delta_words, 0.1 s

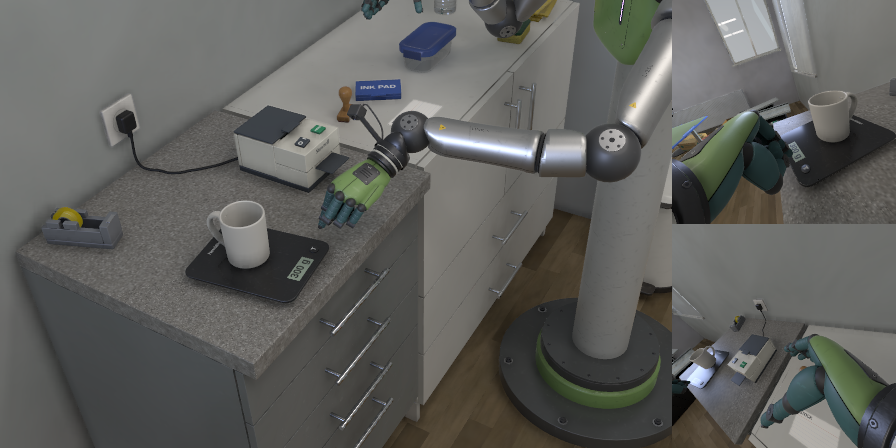R 75 679 1607, -22 59 -78, -94 9 33, 96, tips 15 -12 123, 21 106 124, 4 106 125, -13 107 122, -28 104 102. L -77 851 1098, -53 84 -12, 46 40 80, 0, tips 21 -44 81, 18 -46 124, 6 -44 74, -10 -40 66, -22 -38 60. Camera 1802, -4 61 79, 100 7 0

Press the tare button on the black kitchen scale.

R right 0 L left 15 down 19 away 2 tipnear 2 cw 6 tipright 4t500499500i500497501m500500500r500500500l500500500
